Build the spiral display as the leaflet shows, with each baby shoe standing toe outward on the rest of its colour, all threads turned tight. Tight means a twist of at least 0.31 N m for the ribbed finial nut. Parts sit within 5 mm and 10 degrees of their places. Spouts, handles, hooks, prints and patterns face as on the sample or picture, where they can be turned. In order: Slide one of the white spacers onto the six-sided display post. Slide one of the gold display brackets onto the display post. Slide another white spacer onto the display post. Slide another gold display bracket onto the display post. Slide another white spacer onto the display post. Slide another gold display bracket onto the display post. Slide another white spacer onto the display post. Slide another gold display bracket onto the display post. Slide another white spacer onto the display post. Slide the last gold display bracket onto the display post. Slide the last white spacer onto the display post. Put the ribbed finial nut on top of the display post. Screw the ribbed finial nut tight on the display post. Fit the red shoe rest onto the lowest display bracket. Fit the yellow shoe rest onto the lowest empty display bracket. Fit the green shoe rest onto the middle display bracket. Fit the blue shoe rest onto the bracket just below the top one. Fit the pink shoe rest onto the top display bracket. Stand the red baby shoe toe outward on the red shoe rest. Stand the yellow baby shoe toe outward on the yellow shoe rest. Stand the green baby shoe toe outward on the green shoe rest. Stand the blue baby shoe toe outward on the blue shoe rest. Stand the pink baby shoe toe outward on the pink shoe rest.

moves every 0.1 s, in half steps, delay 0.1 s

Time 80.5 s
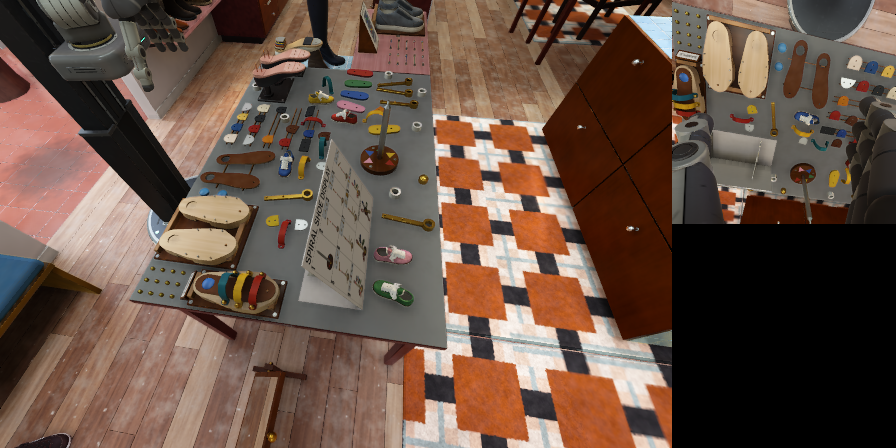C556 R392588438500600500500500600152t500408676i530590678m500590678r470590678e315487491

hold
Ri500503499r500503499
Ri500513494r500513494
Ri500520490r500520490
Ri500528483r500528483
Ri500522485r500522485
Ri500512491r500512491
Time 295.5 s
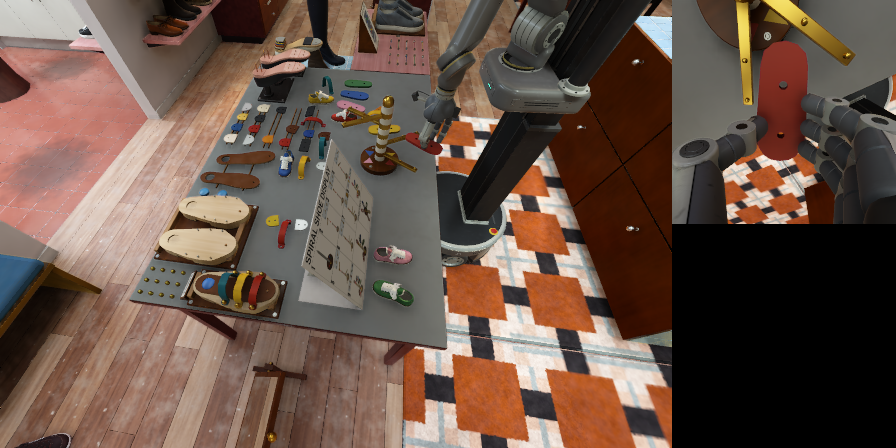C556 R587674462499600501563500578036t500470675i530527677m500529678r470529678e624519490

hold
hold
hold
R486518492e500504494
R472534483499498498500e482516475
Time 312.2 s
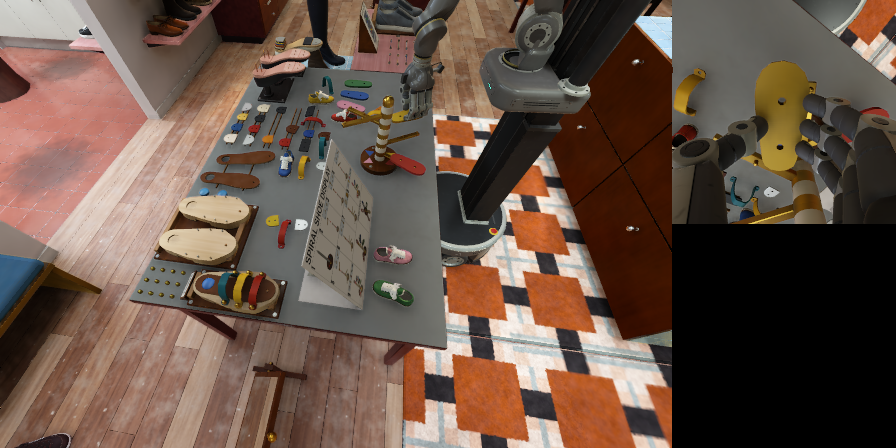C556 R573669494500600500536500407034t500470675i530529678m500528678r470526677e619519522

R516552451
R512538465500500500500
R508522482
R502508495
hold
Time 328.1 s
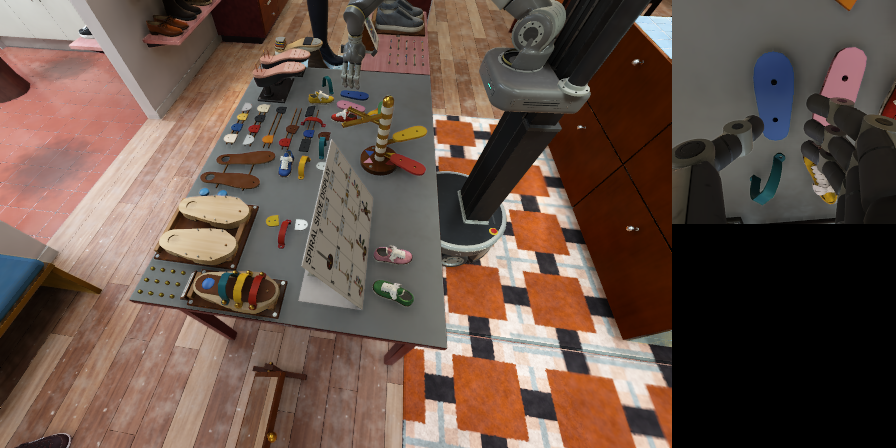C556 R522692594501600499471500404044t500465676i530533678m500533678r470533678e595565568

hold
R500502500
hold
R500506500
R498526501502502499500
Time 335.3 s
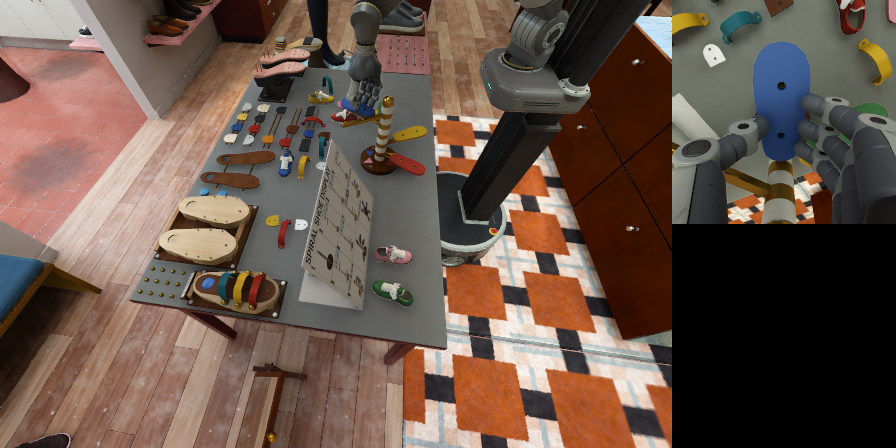C556 R525656494500600500565501576031t500471676i530528679m500526678r470525678e605531490

R499512498500500500500
R500512500
hold
hold
hold
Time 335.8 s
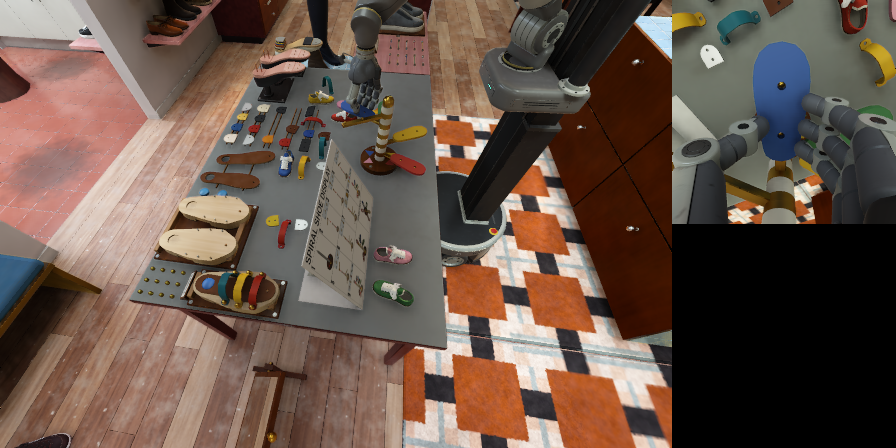C556 R525658494500600500565501576031t500471676i530528679m500526678r470525678e604532490

Rt500515495i500491497r500494498
Rt500507498i500496498m500498499r500500499
Rt500497500i500503499m500504500r500506500
Rt500494500i500505499m500506500r500508500
Rt500493500i500506500m500507500
Ri500504500m500504500
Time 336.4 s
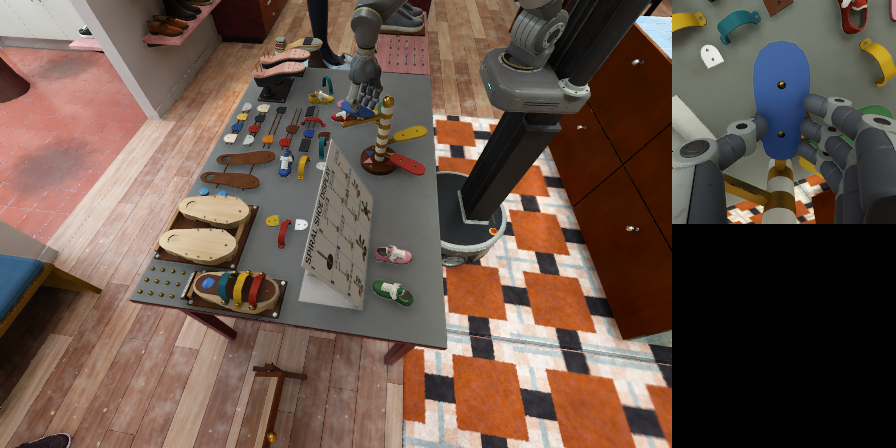C556 R525657494500600500565501576040t500467676i530532678m500531678r470531678e604531490

Rt500498500i500501500
hold
R501492502
R500470506
R498464529500498500500
R495478564500494500500
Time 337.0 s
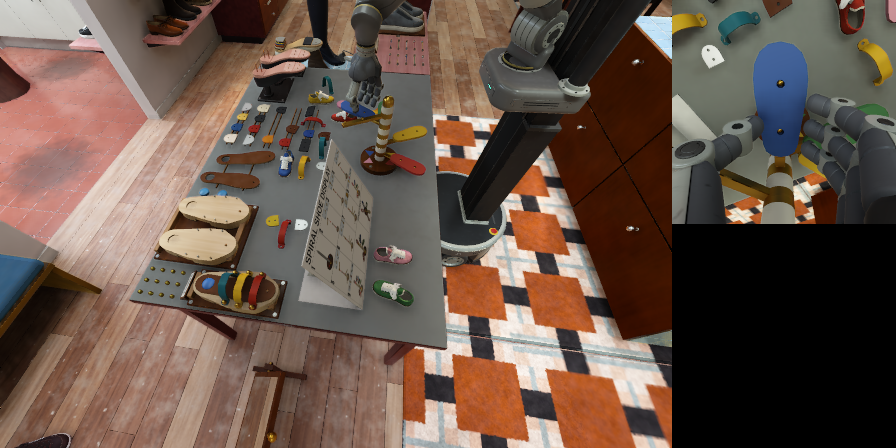C556 R525653495500600500565501576044t500465676i530533678m500533678r470533678e606529492

R493500593500490500500
R491516604500490500500
R491528606500490500500
R493538604500490500500
R491544600500492500500
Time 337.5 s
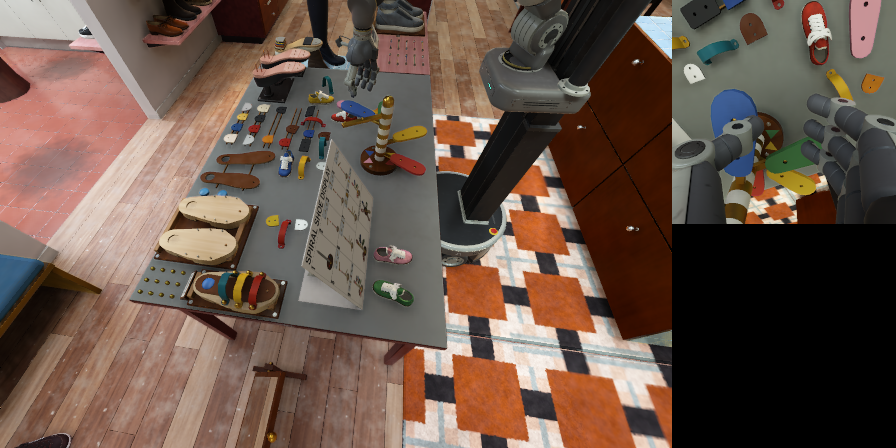C556 R523655521500600499558501582044t500465676i530533678m500533678r470533678e600532504

R490548598500492500500
R492554595500490500500
R492560591501490502500
R493566588501492502500
R494570586503492501500
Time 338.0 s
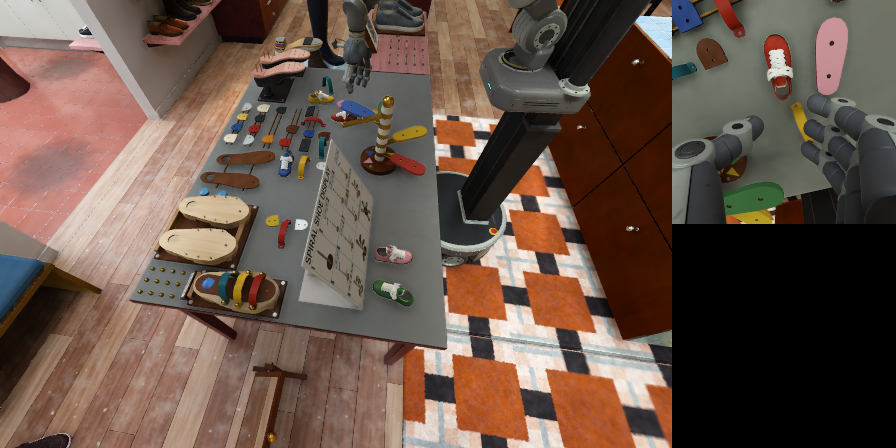C556 R520670548500600499550501586044t500465676i530533678m500533678r470533678e589543518

R493574582501492502500
R492576580501494502500
R495570570501494502500
R496556551501494502500
R497536531
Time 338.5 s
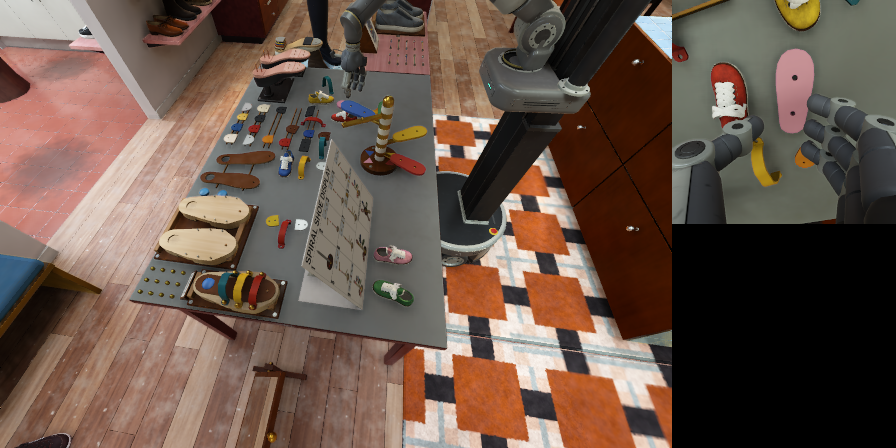C556 R519689569500600499544501590044t500465676i530533678m500533678r470533678e581558532

R499516513
hold
hold
R500528500
R500552500502498499500
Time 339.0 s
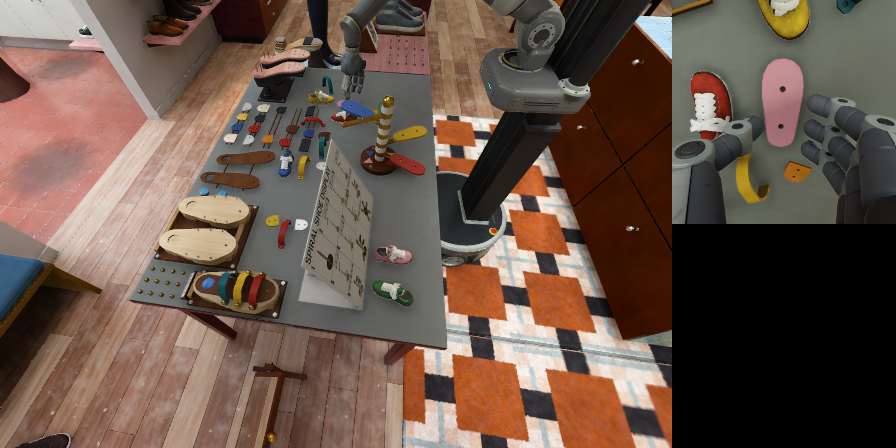C556 R518693572499600500544501590044t500465676i530533678m500533678r470533678e580561533

R500558500e490522508
R497546499
R500534500
R502524499
R500512500
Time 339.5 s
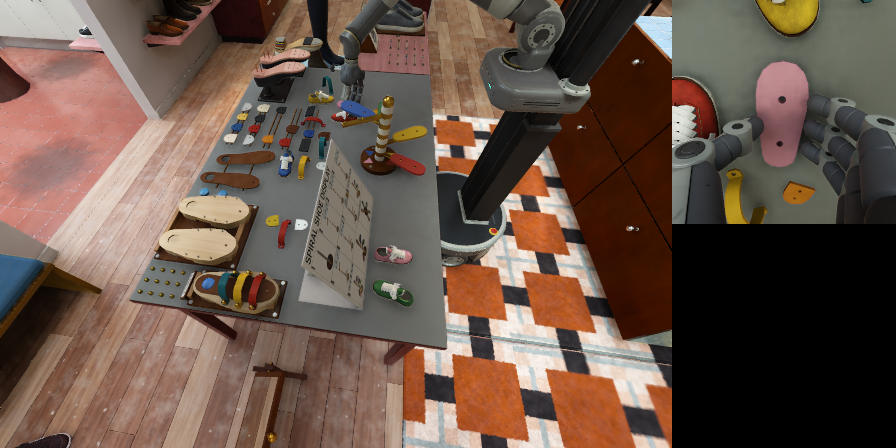C556 R518705572500600500543500590044t500465676i530533678m500533678r470533678e577568535

hold
hold
Rt500508500i500492500m500492500r500493500
Rt500511500i500489500m500488500r500489500
Rt500508500i500493500m500493500r500493500
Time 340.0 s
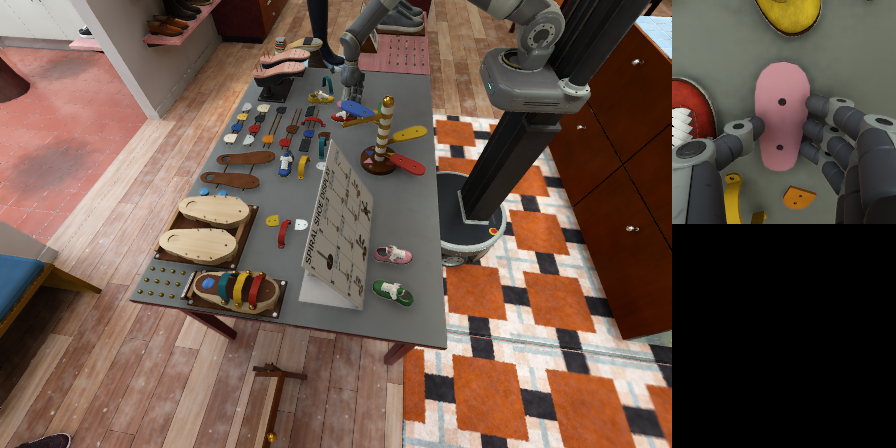C556 R518706572500600500543500590035t500469676i530528678m500528678r470527678e577568535

Rt500505498i500498499m500499499r500499499
Rt500512496i500495498m500496498r500499499
Rt500517494i500492497m500493497r500496498
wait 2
R499476496
R498444488500498500500
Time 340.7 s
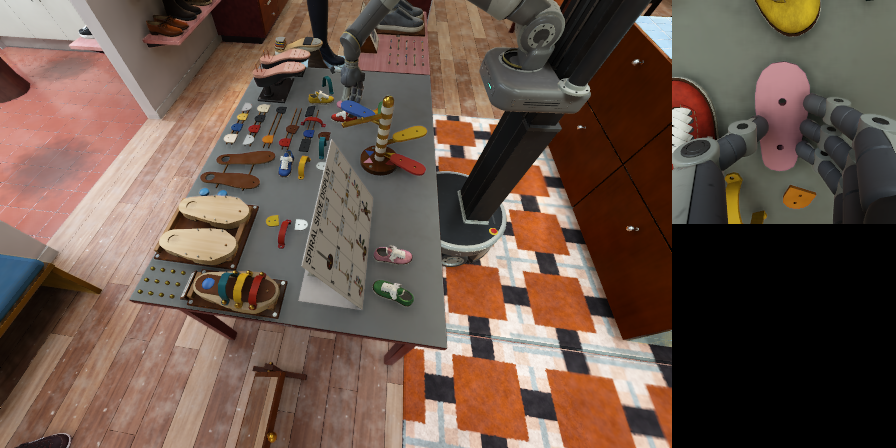C556 R518705572500600500543500590034t500470676i530529678m500528678r470526677e577567535

R495416465500492500500
R495404442500486500500
R493404426500482500500
R492408417499480498500
R492412413499480498500
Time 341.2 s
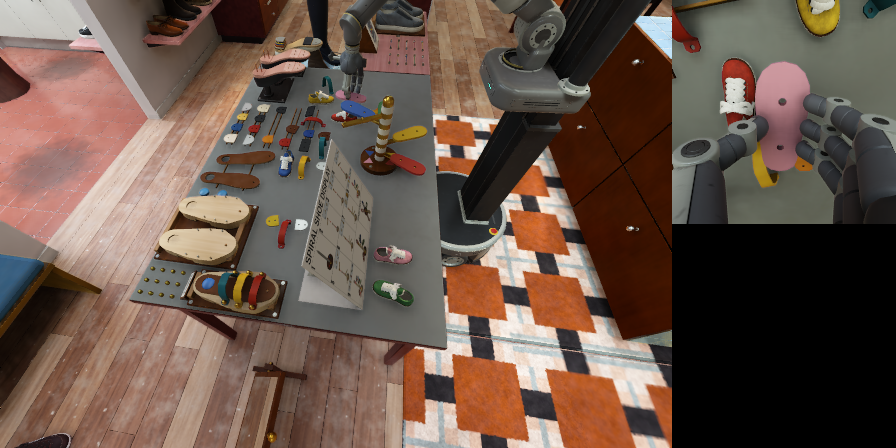C556 R517681558499600501532500595034t500470676i530529678m500528678r470526677e586548523

R491418409499480498500
R490420405499478498500
R491424405499476498500
R491430403499476498500
R491432398499476498500
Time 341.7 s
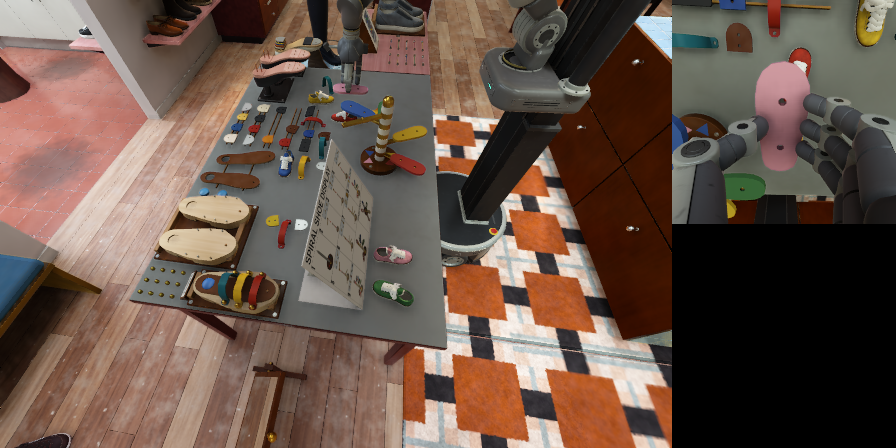C556 R514656530500600500509500600034t500470676i530529678m500528678r470526677e595536510

R490436395500476500500
R490440395500474500500
R490442395499474498500
R489446393499474498500
R490450390499474498500
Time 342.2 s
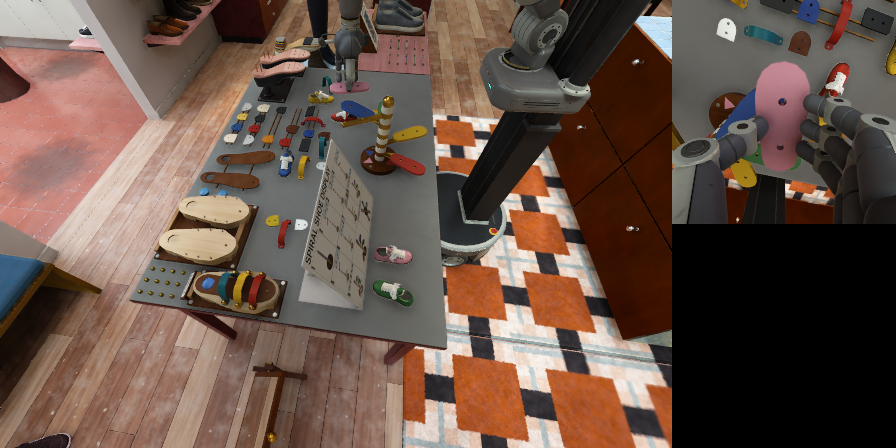C556 R512640503500600501487499599034t500470676i530529678m500528678r470526677e602531500

R491454392500474500500
R491464409500478500500
R494476434499484498500
R497490465497492499500
R499500492498498501500e503496507
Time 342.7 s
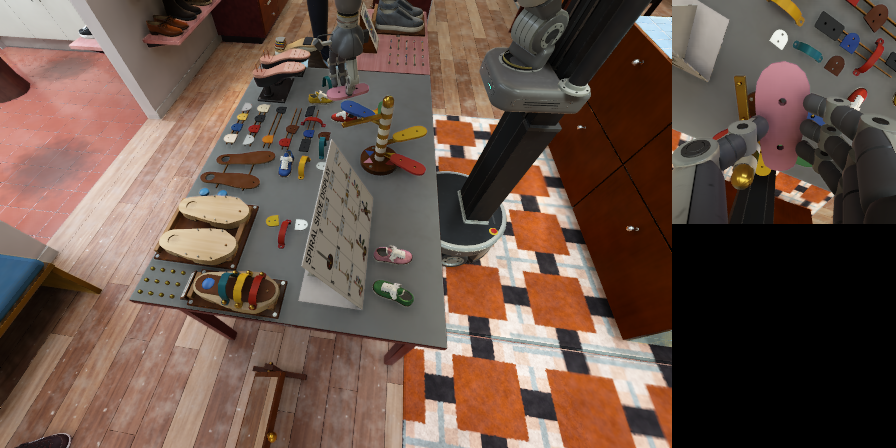C556 R509629479500600501467499595034t500470676i530529678m500528678r470526677e602532493

hold
hold
R505518485
R512534470
R520550456
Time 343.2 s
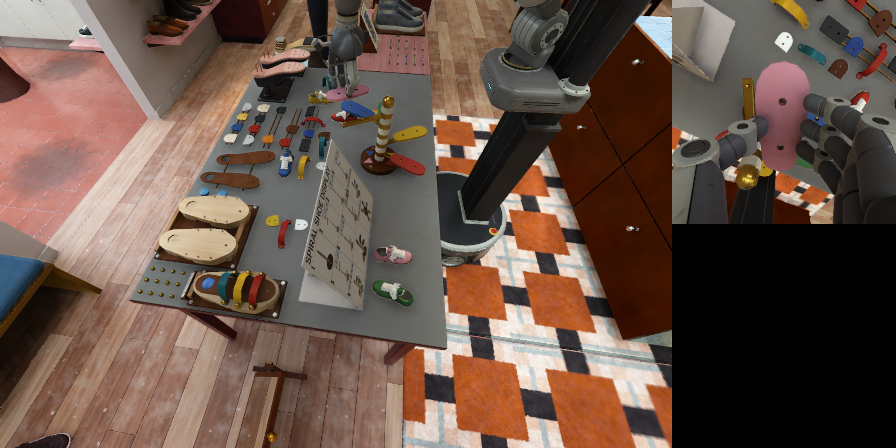C556 R511633476500600500467500595034t500470676i530529678m500528678r470526677e602532493

R523556448500498500500
R519550454
R515538466
R509522484
hold
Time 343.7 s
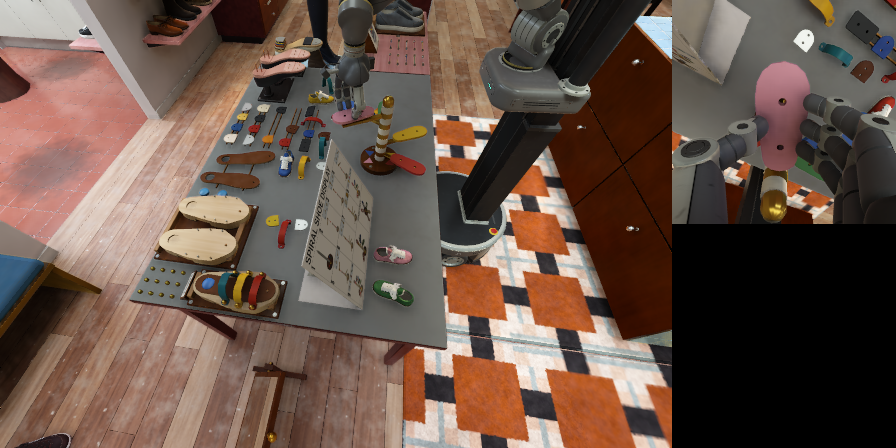C556 R515644465500600501467500594034t500470676i530529678m500528678r470526677e601534488

R500500500
hold
hold
R501506502
R501510502
R500512500
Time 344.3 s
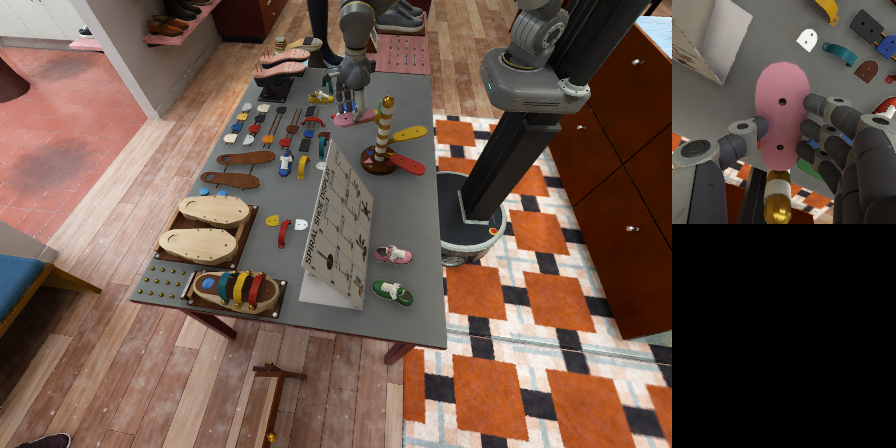C556 R515645465500600500467500594034t500470676i530529678m500528678r470526677e601535488

R500512500
R501514502
R501512502
hold
hold
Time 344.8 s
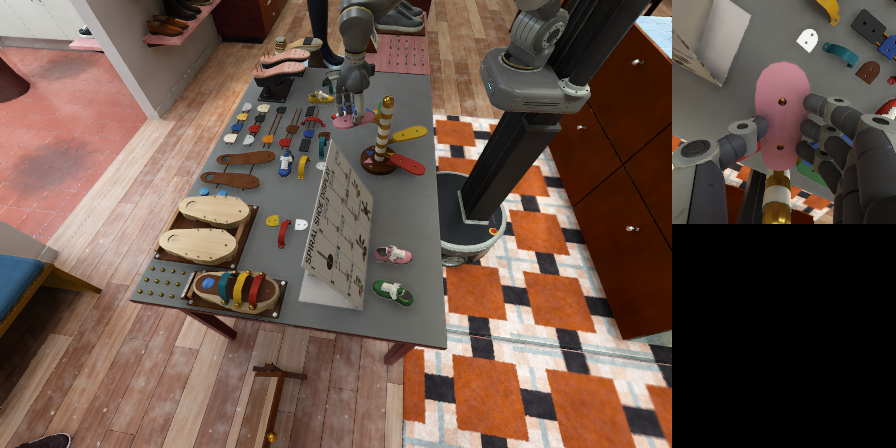C556 R515647465500600500467500594034t500470676i530529678m500528678r470526677e600535488

R503506497499498498500
R504506494499494498500
R505506492500492500500
R505506492500494500500
R503506492499496498500
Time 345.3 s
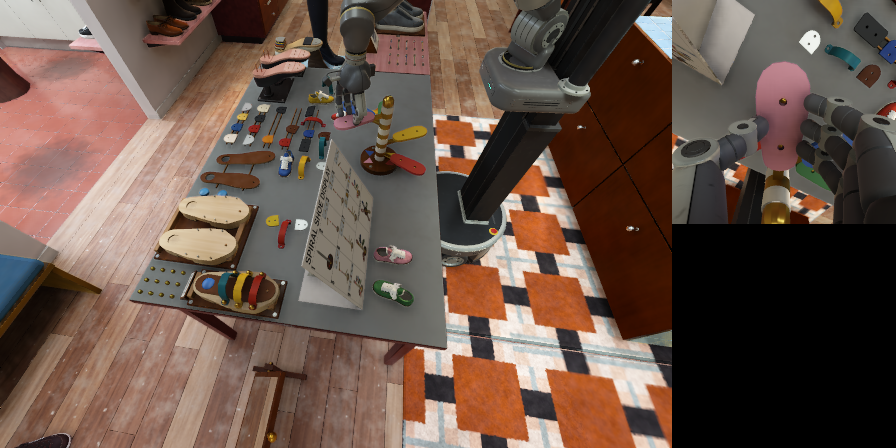C556 R515647465500600500463500593034t500471675i530530678m500529678r470526677e600535488

hold
hold
hold
R500502500500500500500
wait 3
Rt500514495i500491498
Rt500507497i500495498m500495498r500499499
Rt500498500i500500499m500501500r500504501
Rt500494501i500502500m500503500r500506501
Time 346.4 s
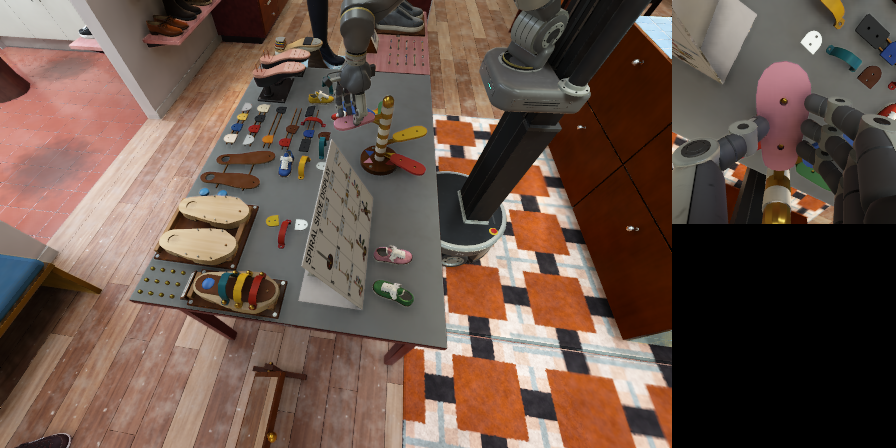C556 R515647464500600500462500593035t500471675i530531678m500530678r470528677e600535488

Rt500493501i500503500m500504500r500506501
hold
Rt500497500
Rt500499500
R501494502m500499500
R501476504i500499500m500499500
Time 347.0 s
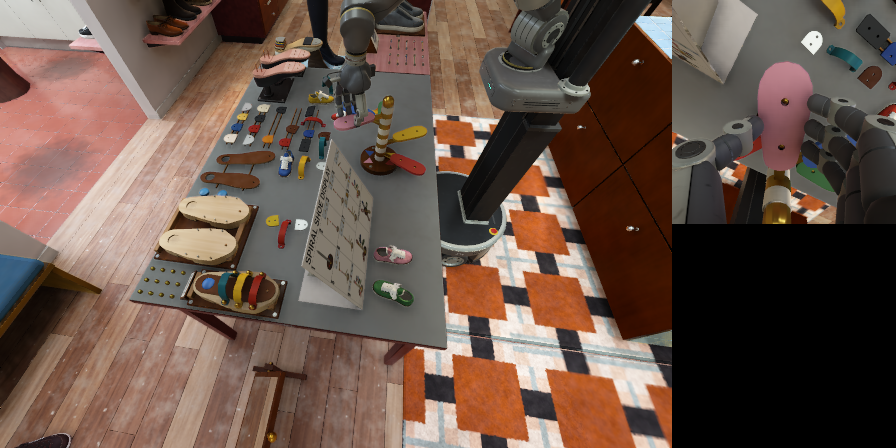C556 R515647464500600500462500593045t500465676i530533678m500533678r470533678e600535488

R500464522500504500500
R497474559500516500500
R493494593499524498500t500493500i500507500m500507500r500507500
R491508606499526498500i500508500m500508500r500508500
R490516609500528500500t500493500
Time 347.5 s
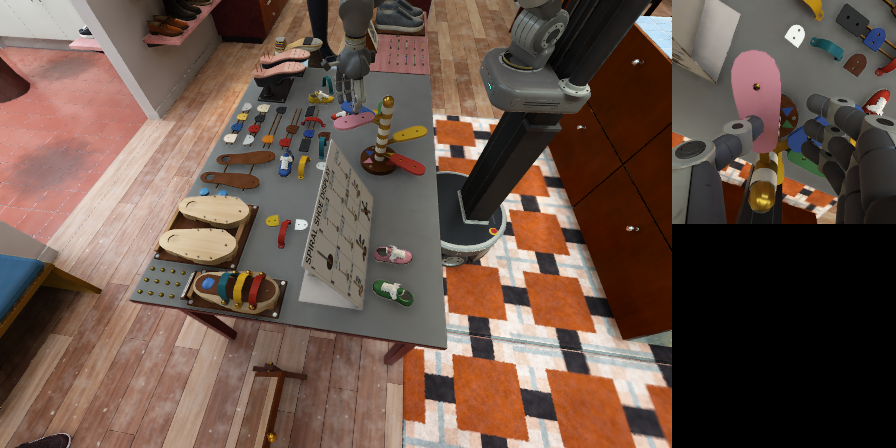C556 R514641482500600500477500597053t500461676i530537678m500537678r470537678e602532495

R490524609500528500500r500503500
R490530609500528500500t500498500
R489536607500528500500
R492542604500526500500
R493550599503526501500
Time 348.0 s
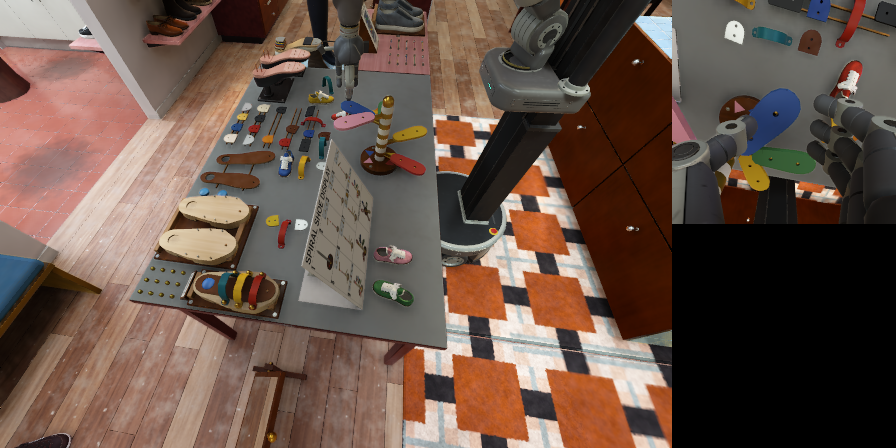C556 R512648509501600499501501600059t500458676i530540678m500540678r470540678e597535504

R492560595503524501500
R491568589500522500500
R492576585500522500500
R493586576501520502500
R495594564501516502500
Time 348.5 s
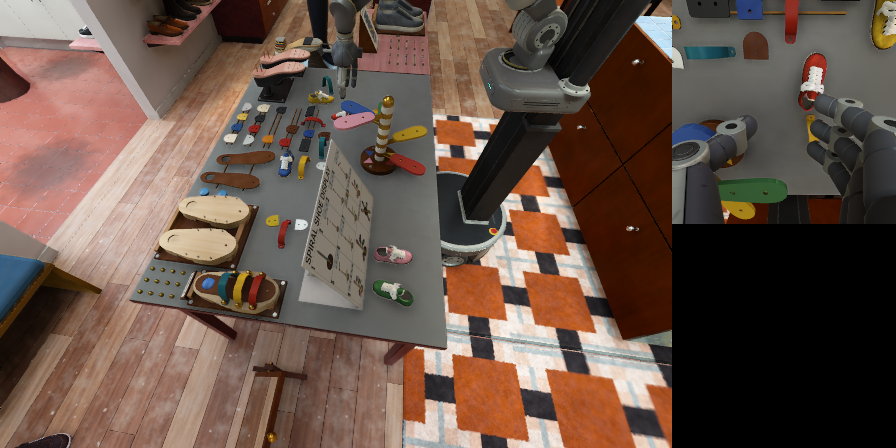C556 R510666534501600499524500597059t500458676i530540678m500540678r470540678e587546513

R497600553501514502500
R496598540501510502500
R497582525501506502500
R499558513501504502500
R500528504
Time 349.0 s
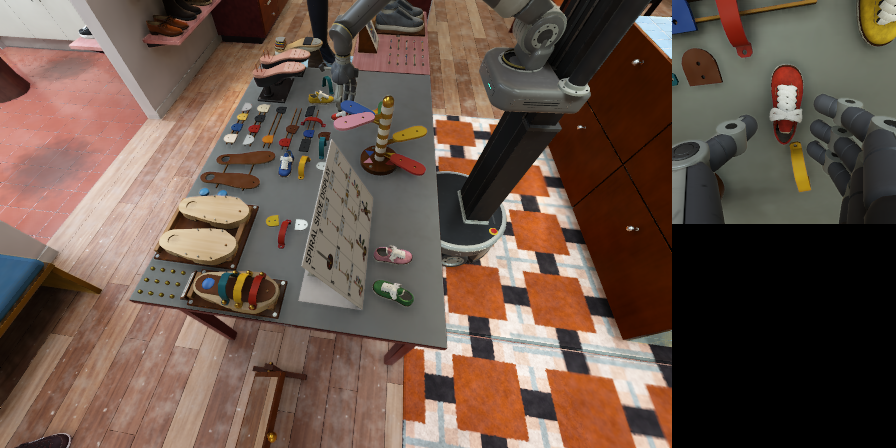C556 R508692546501600499534500594059t500458676i530540678m500540678r470540678e578560519

hold
hold
hold
R500526500
R502552499
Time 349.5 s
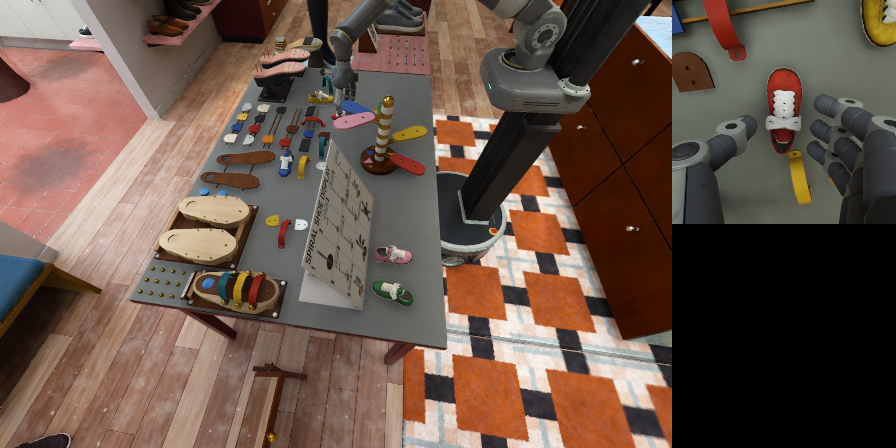C556 R509695546500600500534500594059t500458676i530540678m500540678r470540678e577562519

R502556499502500499500
R501546502t500504500i500496500m500496500r500496500
R500532500t500512500i500488500m500488500r500488500
R498524501t500512500m500488500r500488500e501500508
R500514500t500512500i500488500m500488500r500488500
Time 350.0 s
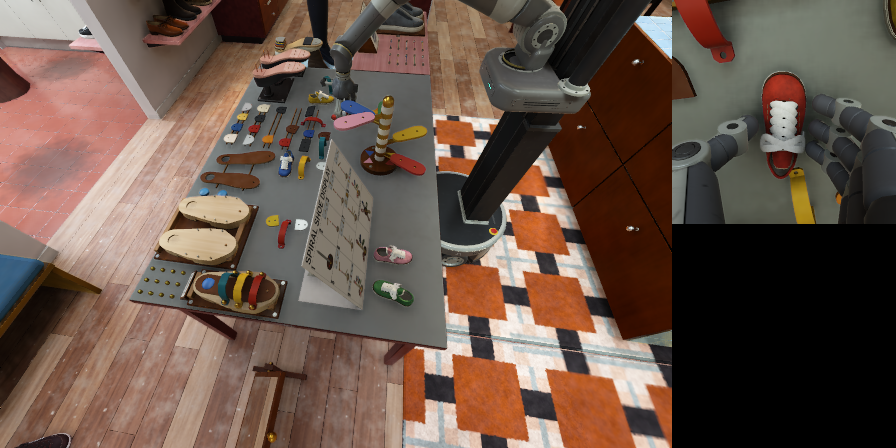C556 R509705546500600500534499594047t500464676i530534678m500534678r470533678e574569520

Rt500502500i500501500m500500499r500500499
Rt500505498i500500499m500499499r500500499
Rt500510497i500499499m500497499r500498499
R500500500t500510497i500496499m500495499r500496499
R504476500500498500500t500511497i500494499m500492499r500494499
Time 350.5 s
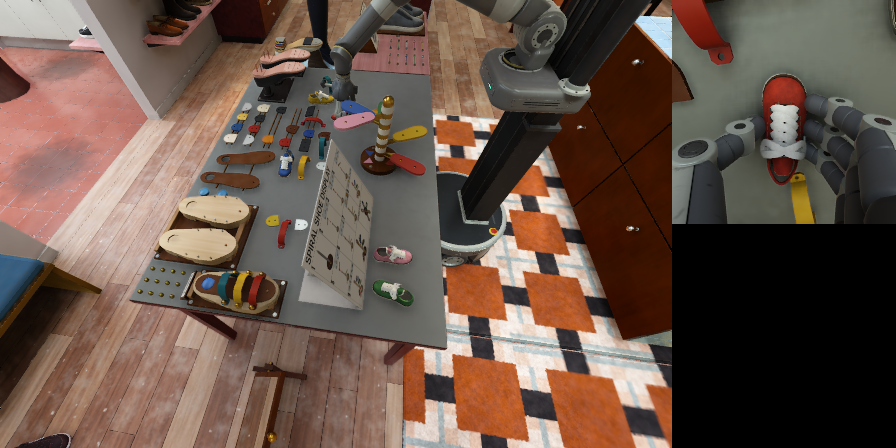C556 R509706546500600500534499594039t500469675i530530678m500532678r470530678e574569521

R513450499500494500500m500491498
R538430494500482500500r500493498
R565422490500468500500t500510497m500491498
R577422488500460500500r500494499
R582428484499458498500
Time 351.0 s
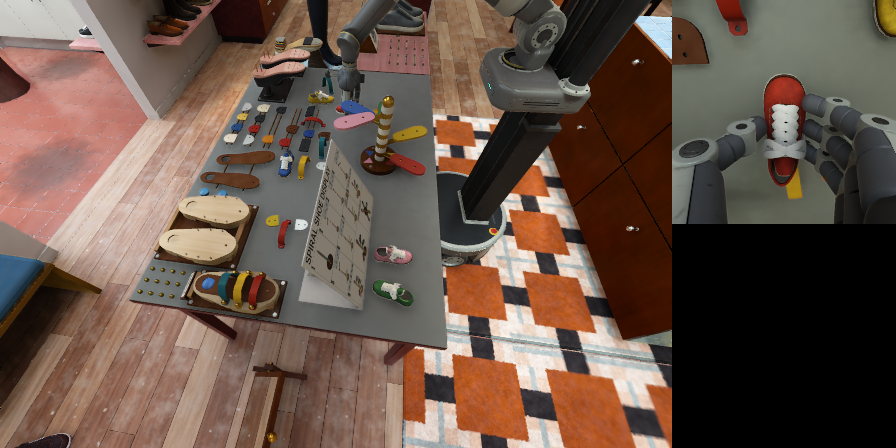C556 R519689545499600501517499599037t500470675i530527677m500530678r470528677e585548520

R582432479499454498500
R581434477499452498500
R582440473499450496500
R580446469500448496500
R577452462501446497500
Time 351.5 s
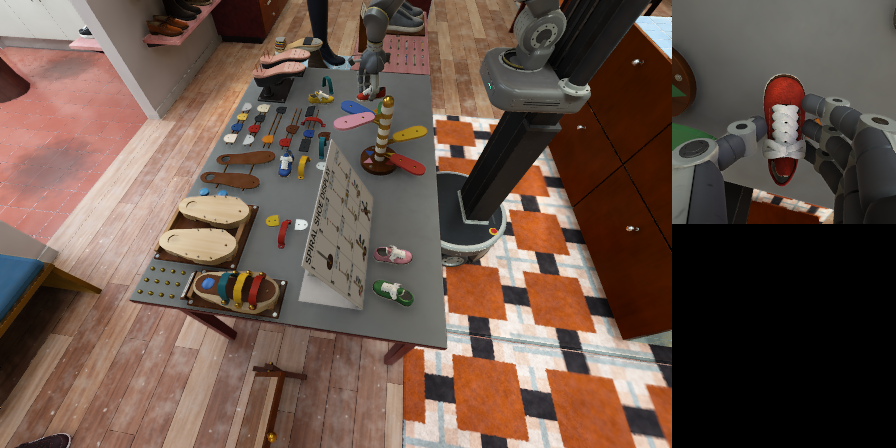C556 R542670538499600500472500596036t500470675i530527677m500530678r470528678e606527520

R574456459499444498500
R570464454499444498500
R565472447499442498500
R561480440501440497500
R556488438501440497500
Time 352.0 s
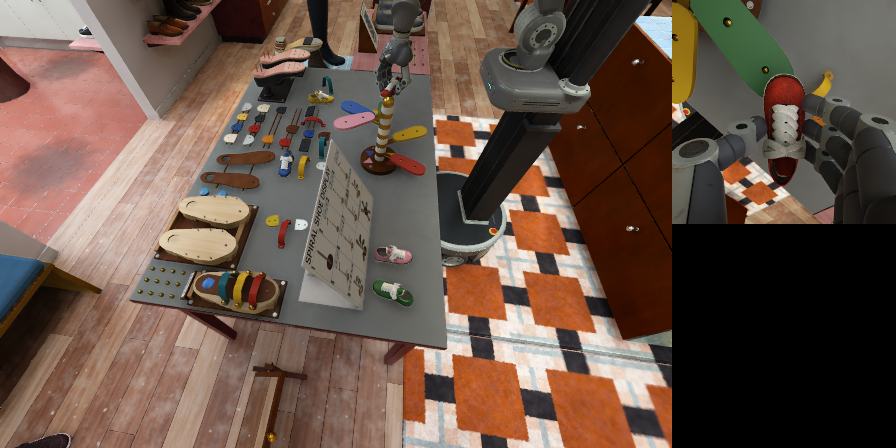C556 R561659525499600501426499567036t500470675i530527677m500530678r470528678e626516516

R549496432499440496500
R540502427499440496500
R533510423499440498500
R527516419500440500500
R522522417499440498500
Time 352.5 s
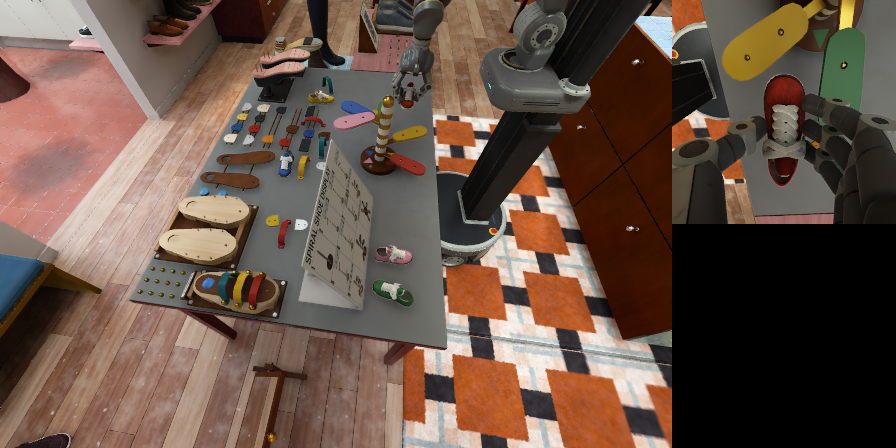C556 R573659505499600501401499514036t500470675i530527677m500530678r470528678e632513512

R514526413499442498500
R507532412499444498500
R504534409500446500500
R497538407498448501500
R492540407498448501500
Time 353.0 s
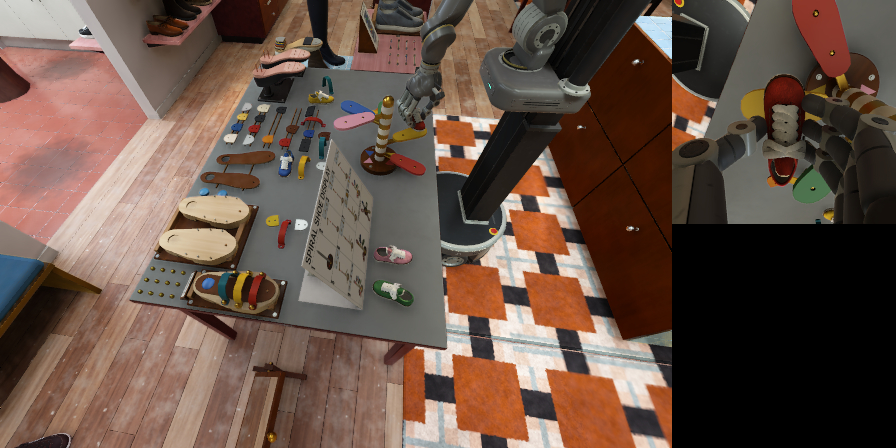C556 R576668478500600501411501455036t500470675i530527677m500530678r470528678e621518504

R486542407498450501500
R484542408498452501500
R485536422500460500500
R487526445500472500500
R494514472498486501500
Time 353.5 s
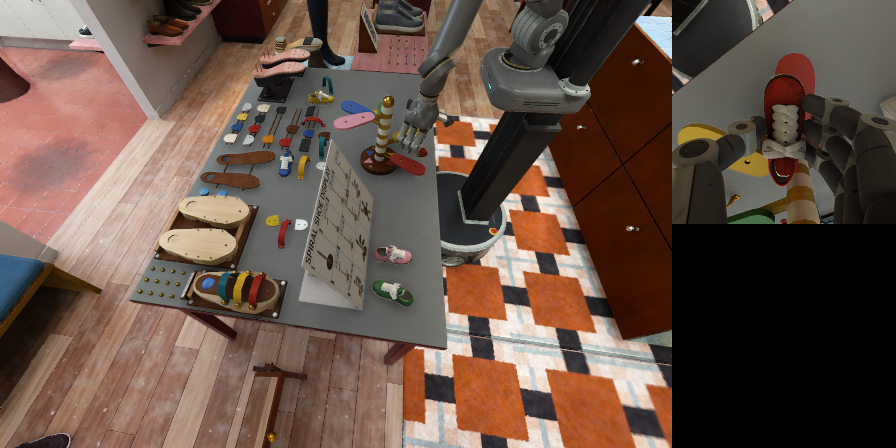C556 R572678455500600501436501423036t500470675i530527677m500530678r470528678e608527493

R497506493
hold
hold
hold
R501522504498498501500
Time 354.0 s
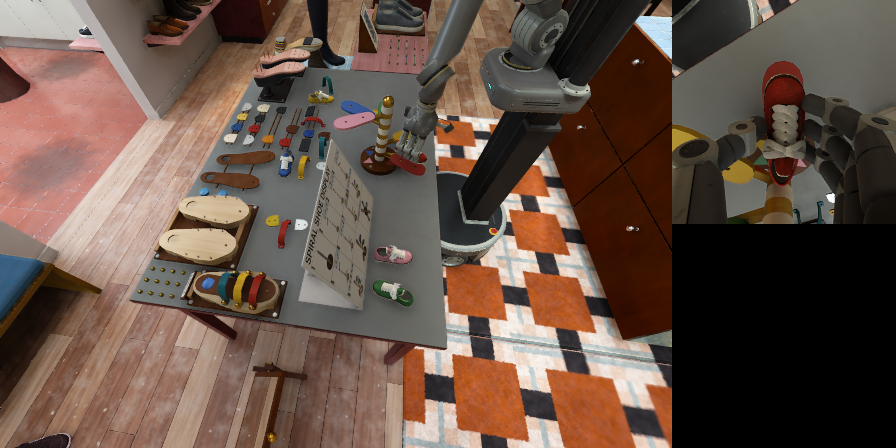C556 R572678454500600501437500422036t500470675i530527677m500530678r470528678e607528493

R502544506497496499500
R501548504499496498500
R501538502
R503528501
R500518500t500507499i500498500m500494499r500495499
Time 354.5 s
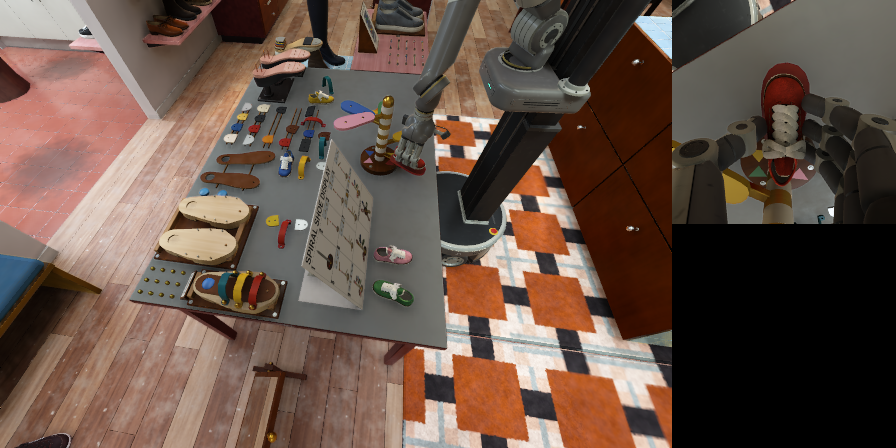C556 R572688455501600500439500420036t500470675i530527677m500530678r470528678e601534490

R500510500t500502500i500499500m500498500r500498500
R500504500t500499500i500501500m500501500r500501500
Rt500498500i500502500m500502500r500502500
Rt500497500i500504500m500503500r500504500
Rt500496500i500505500m500504500r500504500
